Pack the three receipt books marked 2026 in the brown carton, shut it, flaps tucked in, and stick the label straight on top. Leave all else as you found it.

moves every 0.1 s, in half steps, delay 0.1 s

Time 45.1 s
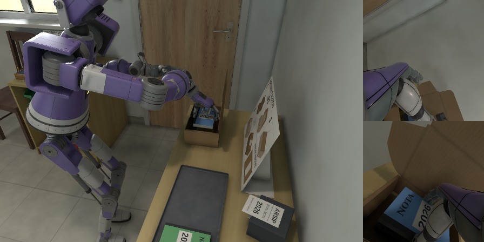C534 R530670506502600500597498476086t515497625i524598626m506598625r490542556e476603444 L494631552566487426426474438096t515512623i521394624m504394625r487393622e371641583

R500536500e496512509
R500528500
hold
R500504500
hold
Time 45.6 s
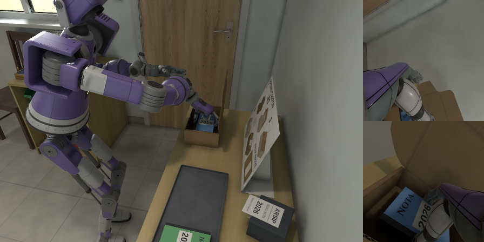C534 R530678506502600500597498476086t515497625i524598626m506598625r490542556e475607446 L494631552566487426426474438096t515512623i521394624m504394625r487393622e371641583

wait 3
R498498499
hold
hold
R500498500
hold
hold
Rt500519501i499490501m500490500
Rt499500500i500499500m500499500
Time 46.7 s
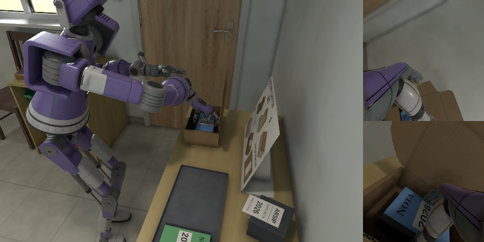C534 R530678506502600500597498477086t515497625i524598626m506598625r490542556e475607446 L494631552566487426426474438096t515512623i521394624m504394625r487393622e371641583

Rt500499500i500501500m500501500
Rt500499500i500502500m500502500
Rt500500501m500502500
Rt500499500i500502500m500503500
Rt501495499i500504499m500506500r500499504
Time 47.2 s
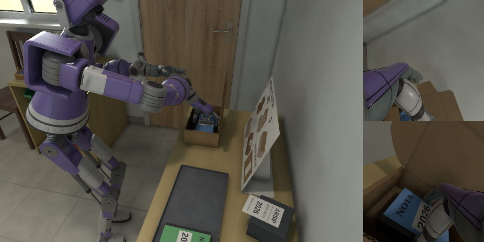C534 R530677506502600500597498477092t515493624i524601625m506600625r490542556e475607446 L494631552566487426426474438096t515512623i521394624m504394625r487393622e371641583

Rt501495499r500498506
Ri500503499r500498506
Rr500499505
Rr500500504
hold
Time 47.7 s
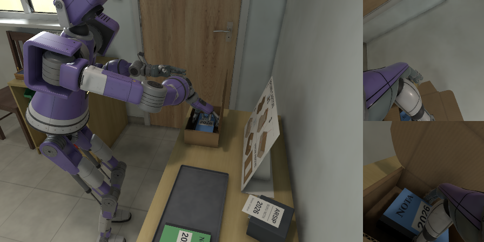C534 R530677506502600500597498477096t516488623i524606624m506606625r490540563e475607446 L494631552566487426426474438096t515512623i521394624m504394625r487393622e371641583

hold
hold
R498486499
R495458497
R489432487503500500500
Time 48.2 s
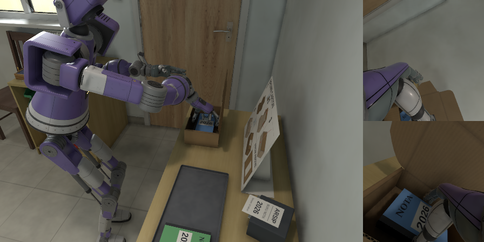C534 R530675506502600500597498477096t516488623i524606624m506606625r490540566e475607446 L494631552566487426426474438096t515512623i521394624m504394625r487393622e371641583

R479418475506500499500e508458447
R472416463507500497500e504454432
R471416455508500499500e496458426
R471414445511500498500e487460415
R472416436512498497500e477460405
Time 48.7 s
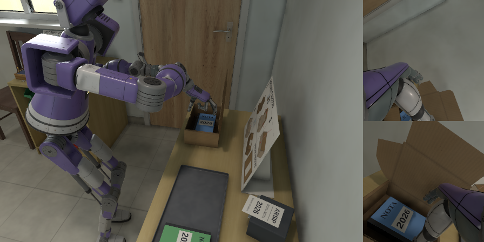C534 R524654498505600506597497476096t516488623i524606624m506606625r490540566e476596431 L494631552566487426426474438096t515512623i521394624m504394625r487393622e371641583

R469422426515498496500e466464400
R473424421516500494500
R473424417518500496500
R474428413518498496500
R480446432513498495500
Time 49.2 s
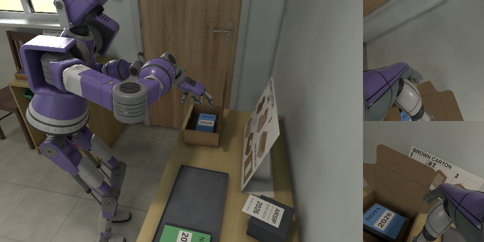C534 R516633478510597521597495477096t516488623i524606624m506606625r490540566e465588404 L494631552566487426426474438096t515512623i521394624m504394625r487393622e371641584

R490472466507500497500
hold
hold
hold
hold
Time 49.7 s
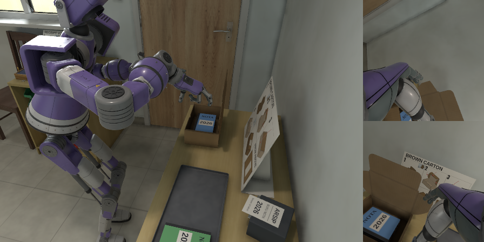C534 R514627472511596525597495477096t516488623i524606624m506606625r490540566e457585394 L494631552566487426426474438096t515512623i521394624m504394625r487393622e371641583

hold
Ri499500500r500500501
Rm499500500r500498514
Ri498500500m498500500r499510539
Ri498500500r497547553
Rr498564537
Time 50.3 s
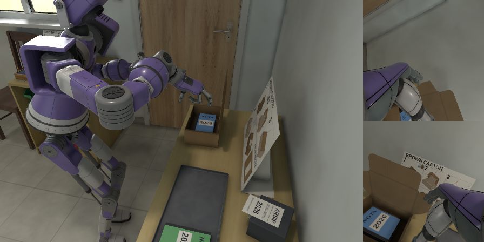C534 R514627471511596525597495477096t516488623i523606624m505606625r490539585e457585394 L494631552566487426426474438096t515512623i521394624m504394625r487393622e371641583

Rr499546513
Rr500524499
Rr500510498
R503500500t500502501i500493501m500497500r500499499 L503498500503502500500t500498501i500502501m500503500r500503500
R515494496503500500500t499508501i500488501m500492500r500490500 L525492496519510501500t500492501i500508501m500508500r500509500
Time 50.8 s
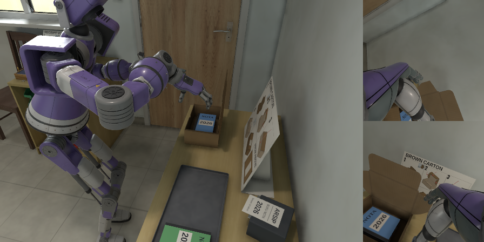C534 R514627471511596525597495477096t516488623i521606624m504606625r488604622e457585394 L494631552566487426426474438096t515512623i521394624m504394625r487393622e371641583

R529488494506500499500t499512501i500486501m500488500r500488500e498490496 L547484492537516504500t500489501i500511501m500512500r500512500
R537486490507500497500t500513501i500488500m500488500r500488500 L559478490544520504500t500488500i500512500m500512500r500512500
R537484490507500497500i500488500m499488500r500488500 L561476487547522504500t500488500i500511500m500512500r500512500
R537484490507500497500i500488500m499488500r500488500 L561476487547522504500t500488500i500511500m500512500r500512500
R536486491507500497500t500503498i500488500m500488500r500488500 L558478487545522505500t500486500i500512500m500512500r500512500
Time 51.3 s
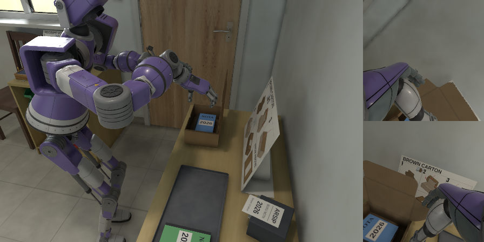C534 R521624470512595530597495477069t515504626i521586625m504590625r488587622e457584393 L505628549555512417418490444072t515497624i521410625m504410625r488410622e390634601

R533490492507500497500t500508499i500488500m500488500r500488500 L558478487545522505500t500488500i500511500m500512500r500512500
R530492492507500497500t500510500i500495500m500488500r500495500 L560476489547522504500t500490500i500512500m500512500r500512500
R525498493t500512500i500495500m500495500r500495500 L560478489547520504500t500492500i500505500m500505500r500505500e596438517
R519502494504500498500t500511500m500495500 L558478487547520504500t500498500i500505500m500505500r500504500e588470494
R515506496504500498500t500503500i500499500m500499500r500497500 L559476483547522504500t500497500
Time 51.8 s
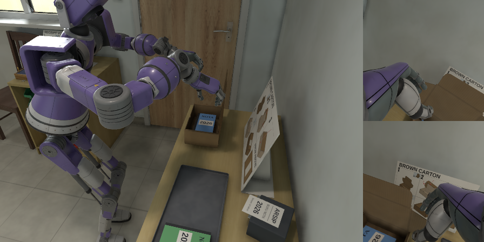C534 R530622468514593534597494477043t515514625i521571625m504572625r488573622e457584394 L520624546537550422408507461036t515479624i521428626m504428625r488428622e418613615

R515508493t500507499i500494499m500495499 L560476481547522504500t500497499i500504499m500502499r500502500
R516506494503500500500t500502500i500499500m500499500 L560476481547522504500t501486497i500509498m500504499
R518504496504500498500t500504500i500499500m500499500 L557476482545522503500t500498500i500502500m500501500
R520502497504500498500t501514497i499494498m500496499 L558476480547522504500t500493499i500503500m500503500
R521500495504500498500t500502500i500502500m500501500 L558478480547522504500t499506502i500495501m500498501
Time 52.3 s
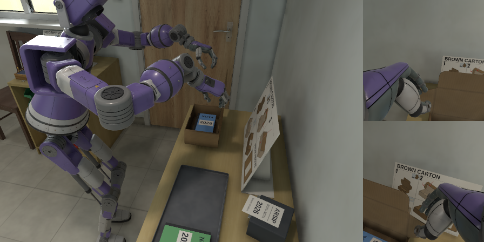C534 R534623467515592537597494476031t515522624i521567625m504569625r488570622e457586394 L535619542520580443402515486021t516470623i521435624m504432625r488430622e442609606

R522500493506500499500 L558480480545520503500
R519502494m500502501 L556482481543520501500
R515506496503500500500 L549490483540518502500t500502500i500499500
R511510498 L543500484536516501500
R506516499501500498500 L536514487530514502500
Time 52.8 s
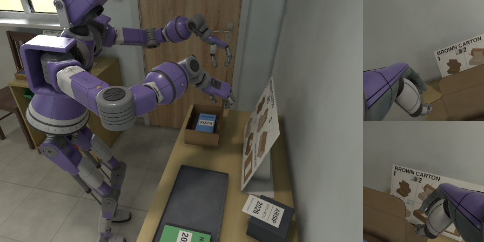C534 R540624465516590541597494476030t515525624i521569625m504569625r488570622e458587395 L550616538510597477401512511030t515475625i521431625m504431626r488430622e463600591

R501520498 L531524490526512501500
R500522500e498502499 L525534493519508501500
R500522500 L517542493513506499500
R500520500 L510554497507504500500
R498522499 L503560500
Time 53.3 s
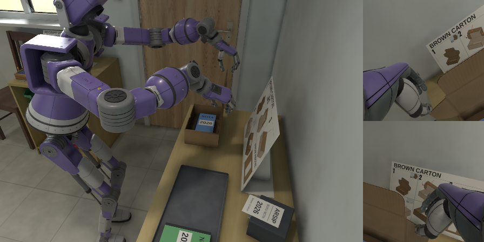C534 R540629465516590541597493477030t515525624i521569625m504569625r488570622e458588395 L557623536507600497403507523030t515475624i521431625m504430626r488430622e470598581

L500542500
R500504500
hold
hold
R500516500t500503500i500498500m500497500r500497500 L500518500t500497500i500502500m500503500r500503500
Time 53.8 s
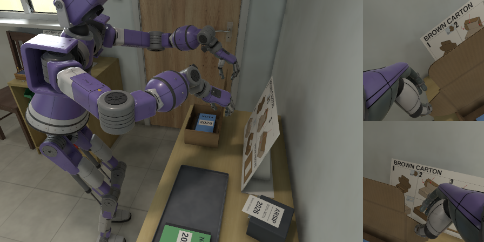C534 R540632465516590541597493476030t515525624i521569625m504569625r488570622e457590395 L558631536506600498403507524030t515475624i521431625m504430626r488430622e469602581

R500534500t500505500i500496500m500495500r500495500 L500536500t500494500i500505500m500506500r500505500
R500544500t500505500i500495500m500494500r500495500 L500544500r500505500
R500542500t500504500i500495500m500494500r500495500 L498542499t500495500i500505500m500506500r500505500
R497542500t500504500i500495500m500494500r500495500 L498542499500500497500t500496500i500505500m500506500r500505500
R497538500t500504500i500495500m500494500r500495500 L500538500t500496500i500505500m500506500r500505500e495512504
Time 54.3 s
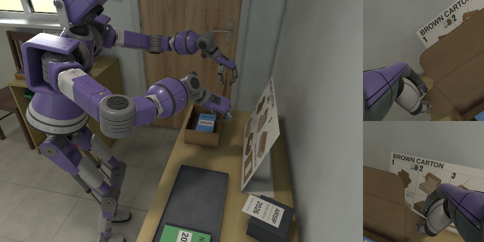C534 R540640465516590541597493476018t515530624i521564625m504562626r488564622e457594395 L557640536506600498403507524018t515469625i521436625m504437626r488436622e468606581

R500524500t499504500i500495500m500494500r500495500 L500524500t500495500i500505500m500506500r500505500
R500508500t499504500i500495500m500494500r500495500 Lt500495500i500505500m500506500r500505500
Rt500504500i500495500m500494500r500495500 Lt500495500i500505500m500506500r500505500
R500500500500504500500t500504500i500495500r500494500 L499500502500496500500t500499500i500506500m500505500r500505500
R496500502500516500500t500505500i500495500m500499499r500495500 L497500500500482500500i500506500m500502500r500505500
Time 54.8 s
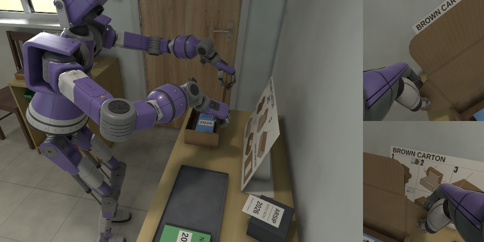C534 R540645465516590541597493476004t515536624i521556626m504553626r488556622e457597396 L558645536508600498403508524003t515463625i521444626m504447626r488444622e467608581

R492500504500530500500t500501500i500499500m500498499r500495500e509506511 L494502501500470500500t501489497i500504498m500503498r500506500
R489500505500538500500t501510496i499495497m501495497r500497499e513508517 L490502500500464500500t502479492i499508495m500505496
R485500507500540500500t503519491i499491495m501492496r501496498e517510522 L487502501499462502500t503472488i499510494m501507496r501505498
R483500510500540500500t503525489i499488495m501491496r501494497 L486500500500460500500m501507496r501507497
R485500511500540500500r501495498 L485500497500460500500m501508496
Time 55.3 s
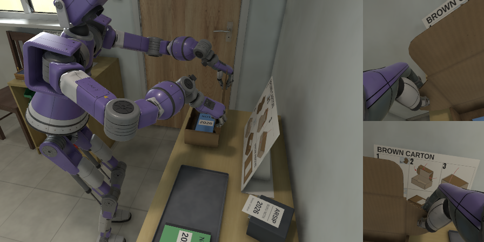C534 R538645466526590536588493452000t515538624i521552624m504552625r487552622e459599399 L555645536508600500400508498000t515461624i521449624m504448625r487448623e467609580

R484498516500540500500 L483500496500460500500m500508496
R483500520500540500500i499490495 L480500493500460500500i499511495r502507497
R484500523500538500500 L479500488500460500500
R486500527500538500500e530508558 L480500483499460502500
R489500529500540500500 L481500482499460502500
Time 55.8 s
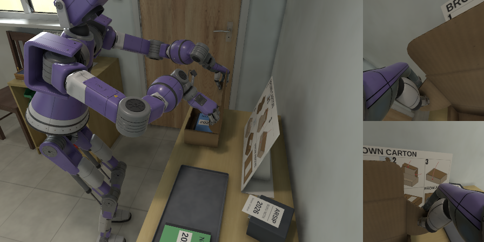C534 R534645469538590524565493424000t515539624i520552625m505551626r488551622e465603410 L551645536507600503408508462000t515460624i521448625m504448625r488450622e468612575

R493500527502538501500i500487494 L484500481500464500500i499514493r500504498
R496500519502522501500 L489500485500478500500
R497500510 Lt501478490i499517493r500502499
R500498507500500500500
hold
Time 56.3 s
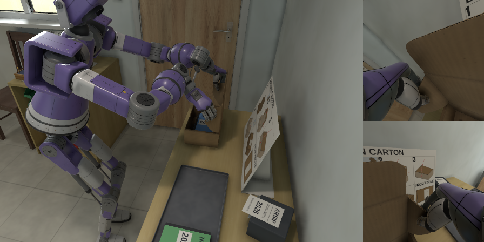C534 R532645473542590514543493410000t517540624i523553625m505550625r488548621e470605421 L548645533507600504420508440000t516459624i518445625m504449625r488453621e471613568

Li503518492
hold
R500500503t501517493i497489495m500495497 Lt501483493i503515494m501505498
R501500498500492500500t500506498i499496499m500498499r500499500 L503500500499506502500t500494498i501505498m500502499
R503500495500486500500t500499500i501500500m500501500r500501500 L505500503499514502500t500501500i499500500m500499500r500499500
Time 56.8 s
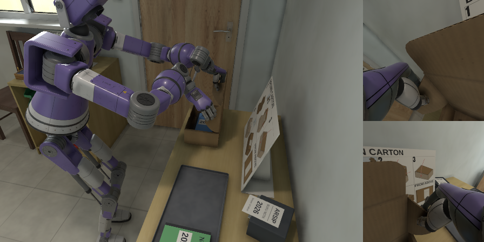C534 R532645473543589514544493410000t517539624i522554625m505551625r488548621e470605421 L548645533506600505420508441000t515459624i517445625m504449625r488454620e471613568

R503500492500480503500t500499500i501501500m500501500r500502500 L507500505500520500500t500501500i499499500m500499500r500498500e495494524
R505500489500476503500t500499500i501502500m500502500r500503500 L507500505500524500500t500501500i499498500m500498500r500498500e493492527
R505500489500474500500t500498500i500502500m500502500r500503500 L508500506500526500500t500502500i499498500m500498500r500497500
R505500489501474498500t500494500i500505500m500507500r500507500 L508500506500526500500t500505500i499495500m500493500r499492500
R505502489500476500500t499489500i500511499m500515499r500510500 L507502507500524500500t500511500i501490500m500488500r499480501
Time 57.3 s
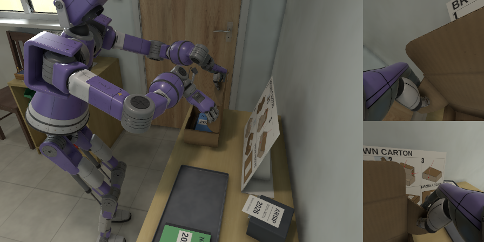C534 R533645471539590522560493421004t517536624i524557626m505554626r488552621e467604414 L550645534507600503410508458004t515462624i516442625m504446625r488449621e469611573

R505494489500478500500t499485500i499515500m500519499r499516501e488484469 L508496506500520500500t500515500i503486500m500484500r500479500
R503472492500484500500t499483500i498517500m500518500r500518500e493474475 L507472505499516502500i503490500m500488500r501487500
R503448495500490500500r500512500 L503444502500510500500t500507500i503495500r501494500
R503440492496488502500t500494500r500510500 L502426501500510500500
R503450490492484504500t500498500 L502422501500512500500i502499500r500499500
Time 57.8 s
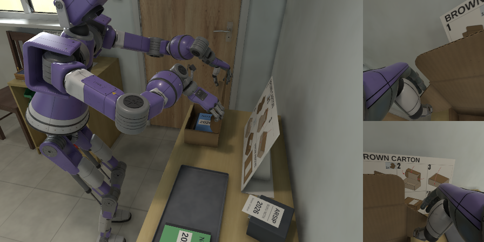C534 R534638469534590527572493431046t515516624i522577625m505578625r488574621e465599406 L551637535507600502404508472035t515478624i520428625m504428625r488427621e469608577

R504462483489478505500 L503410502500516500500
R505470479485470507500m499500500 L506404499500520500500
R504478473480466508500 L502410487500524497500e512454504
R505486472477462508500 L498420469499528494500e510460500
R507490470476462510500 L492436450499528492500
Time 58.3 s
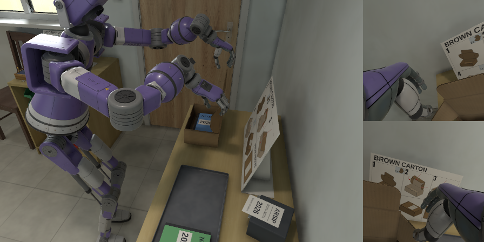C534 R535629463523595521588489453048t515515624i521578625m504578625r487579622e462592401 L552614533509600501401509490036t515479624i521427626m504428625r488427621e472598578

R507488470476460510500 L485452428499528487500
R507488470479460509500e488472482 L480474412500526486500
R505488472480464508500 L478486403499526484500
R503494482487478505500 L480500407498524486500
L485510421499520487500
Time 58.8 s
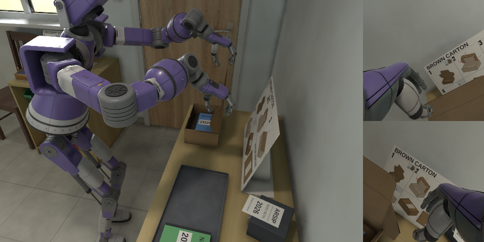C534 R536627455510599507599491488048t515515624i521578625m504578625r487579622e459585396 L547604512521598496403521515036t515479624i521427626m504428625r488427621e474596573

L493524448499512492500
R500500500500500500500 L499530470498508496500e497514493
L502522487
hold
hold
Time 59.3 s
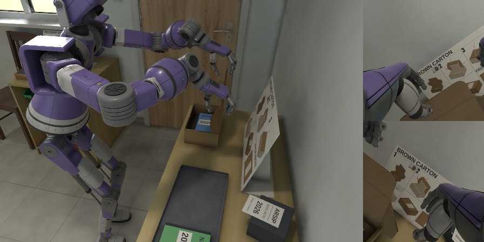C534 R536627455509599506599491489048t515515624i521578625m504578625r487579622e459584396 L546610501525597494406526523036t515479624i521427626m504428625r488427621e475599569

hold
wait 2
L502514501t500495500i500505500m500505500r500504500
L504526501
L506534502i500506500m500505500r500504500
L505532503t500496500i500506500m500505500r500504500
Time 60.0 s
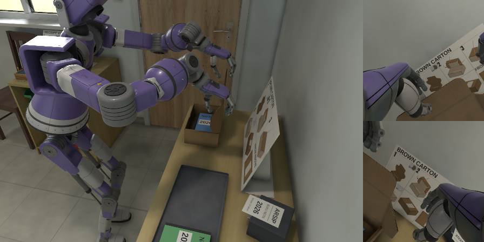C534 R536627455509599506599491489048t515515624i521578625m504578625r487579622e459584396 L547613501525597494406526523028t515475624i521432626m504433625r488430621e474601569

L503532502i500506500m500505500r500504500
L503530502t500496500i500506500m500505500r500504500
L503520502t500496500i500506500m500506500r500504500
Lt500496500i500506500m500506500r500504500
Lt500496500i500506500m500506500r500504500
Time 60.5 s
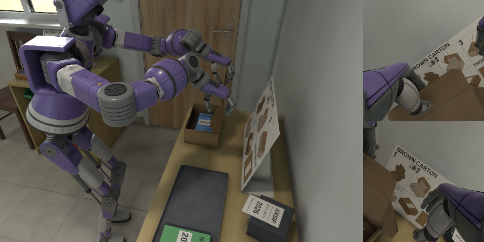C534 R536627455509599506599491489048t515515624i521578625m504578625r487579622e459584396 L548620502525597494406526523013t515469624i521441626m504441626r488437621e473605570

L497500500500500497500t500496500i500506500m500506500r500504500
L490502503498500486500t500496500i500506499m500506499r500504500
L482504504494500474500t500496500i500504499r500504500
L477504505492500467500t500496500m500502500r500504500
L474504506493500465500t501491497i499506498m501503499r500508500e466538537
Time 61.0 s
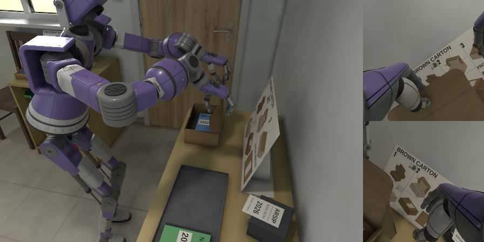C534 R536627455509599506599492489048t515515624i521578625m504578625r487579622e459584396 L546620503538592491411539522001t515464625i521448626m503448625r488443621e470609573

L474506506493500465500t502481492i499512495m501506497r500509500e463538535
L471508506493500465500t503474488i498517492m501509495e458542531
L470510508492500467500t503474488r501505498
L468512507490502466500t503473488r501506497
L468516507490500466500i496515493
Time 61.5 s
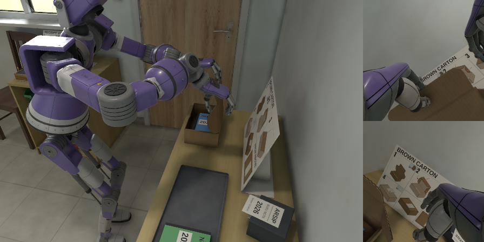C534 R536627455509599506599491489048t515515624i521578625m504578625r487579622e459584396 L539621505564575485427566518000t516463624i524450625m504450625r487449623e460619582

L468520507491500464500
L470526508491500464500
L470534508491500464500e439554503
R502500501 L474540509492498467500
L480548508492498467500t504475489i499517493r502507497
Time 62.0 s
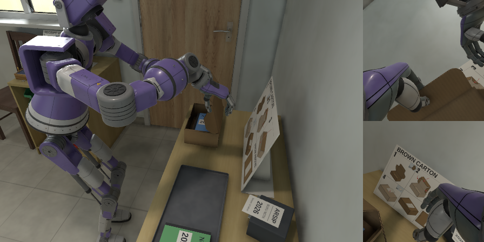C534 R536627455509599506599491489048t515515624i521578625m504578625r487579622e459584396 L531625506584549479452587512000t515461623i520449625m504449625r486448623e445633585

L488556506492498467500
L496560502490500469500
L504560501490500469500
L507556497492500470500
L505542496496500482500
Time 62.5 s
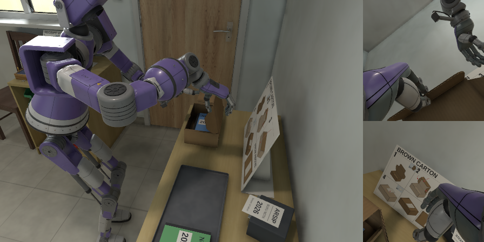C534 R536626455509599506599491489048t515515624i521578625m504578625r487579622e459584396 L528635507595519477482598505000t516463624i523450626m504449625r488450622e433644581

hold
hold
hold
L504512498502500511500t501480492i496514494m500507497r501504498
L504504498503500520500t500493498i498504498m500502499r500501499
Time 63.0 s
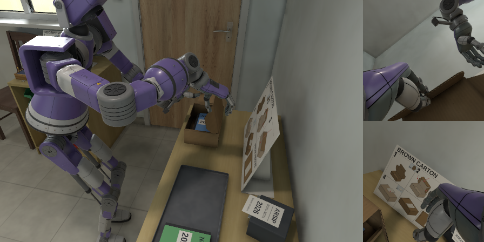C534 R536627455509599506599491489048t515515624i521578625m504578625r487579622e459584396 L528636507597511477489599503000t516463624i523449626m504448625r488450622e434645578

L506496499504500525500t500501500i501500500m500499500r500499500
L508486499506500526500t501501500i501499500r500499500
L511478498506500526500t501502500i501499500m500499500r500499500
L515472496506500526500t500502500i500499500m500498500r500498500
L518470496506500526500t500505500i500494500m500493500r500493499
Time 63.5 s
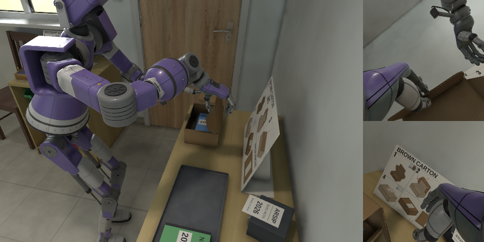C534 R536627455509599506599491489048t515515624i521578625m504578625r487579622e459584396 L529633507592531478470595508004t517465624i524446626m504446625r487447622e432645580

L517466497506500526500t499510500i500485499m501486500r500487500
L497458505505500523500t499514500i498482497m500484499r501482499e535462527
L475452514505502521500t499517500i498480498m500484500r501483499
L479452529505502523500i498488500m500489500r500489499
L494456543508504530500t500505500i499495501r500494500
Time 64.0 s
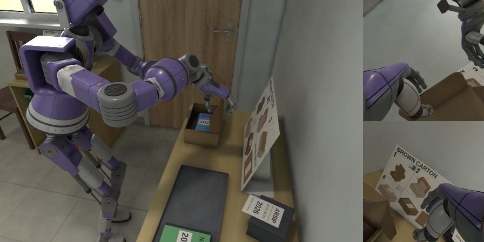C534 R536626455509599506599491489048t515515624i521578625m504578625r487579622e459584396 L528623508583551479450586513044t515483624i522423624m504425625r488425621e440637585

L517460559509506536500
L534462573510506541500t500499500
L544464583512508545500
R502500501 L547466585511508547500
R507500507499500502500 L552472582511508547500
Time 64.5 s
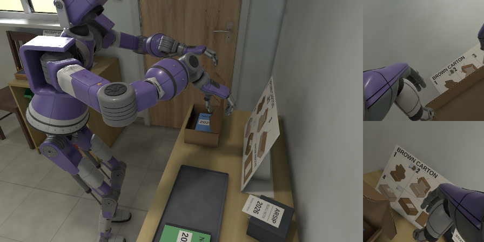C534 R536627455509599506599491489048t515515624i521578625m504578625r487579622e459584396 L534613527559578482425562524049t515485624i521421625m504422625r488422621e447613601

R514500515499500504500 L554482573509508546500
R518500516 L554498551509506543500
R518498516500500503500 L557516531509506539500
R518498516500500503500 L559536507509506536500
R520498517499500504500 L561552494508506533500
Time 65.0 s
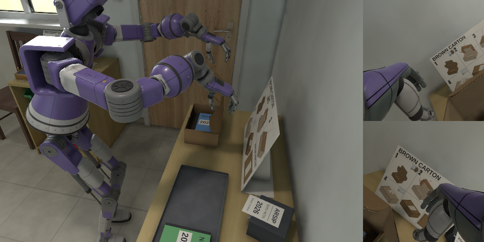C534 R540626459506600506599494489048t515515624i521578625m504578625r487579622e462584400 L548613542524596487409526533048t515485624i521421625m504422625r488422621e456596600

R519500518501500506500 L564562489508506530500
R518500516 L560562489507504527500
R510500510 L539540491504502518500
R502498504500500500500
hold
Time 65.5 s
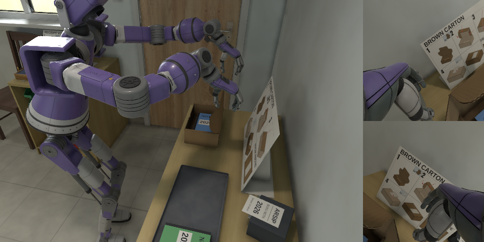C534 R544626462503600506599497489048t515515624i521578625m504578625r487579622e466584405 L561626539500600492407503538048t515485624i521421625m504422625r488422621e471594581

L498502503501498498500
L500502500
R501502498
L500500500
hold
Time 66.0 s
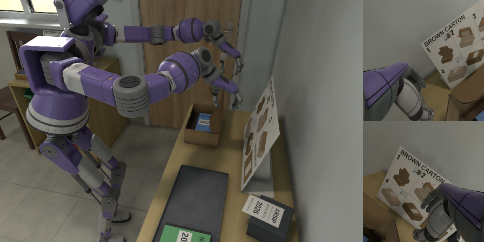C534 R544626462503600506599497489048t515515624i521578625m504578625r487579622e466584406 L560626539501600493407503537048t515485624i521421625m504422625r488422621e471594581

R503516500 L502516501e502498501
R507542497500498503500 L507540500500500503500
R507562497 L508558499
R503564500 L505564496
R492550504501500498500e495520497 L495552497
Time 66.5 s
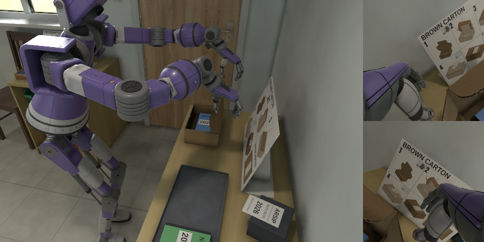C534 R545635462502600507600499490048t515515624i521578625m504578625r487579622e467587406 L561635539499600493407502537048t515485624i521421625m504422625r488422621e471596580

R479534512503500495500e493512490 L481536496497500498500
R472516519506500492500 L469520495492500497500
R465510522507500493500 L462510495487498498500
R466502527510500493500 L460504491485498497500
R469504530512502494500 L460506487484500498500
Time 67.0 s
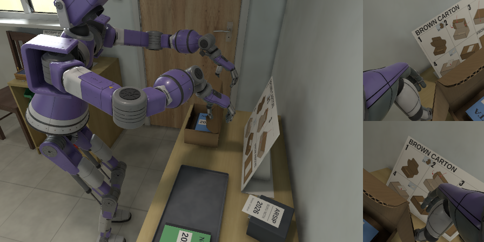C534 R538642466507599511599494490048t515515624i521578625m504578625r487579622e464592403 L555642538501599486407506536048t514484624i521421625m504422625r488422621e466602585

R473506535512502494500 L463506479486500500500
R478506538509500494500 L467504474488500499500
R481506540506500492500 L468506472493498495500t503501500
R482508539503502490500t503499501 L467512477494498491500
R475516531500504486500 L464520489493496485500t504501500
